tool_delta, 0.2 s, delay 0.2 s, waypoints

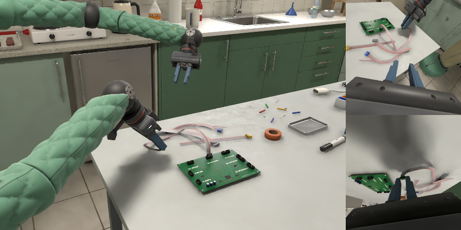R -33 482 793, 52 83 20, -53 13 83, 13. L 35 389 1110, -23 61 -76, -96 0 29, 28. Camera 536, 0 43 90, 100 -1 0

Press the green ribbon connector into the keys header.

R504472496495535502487 L500500500
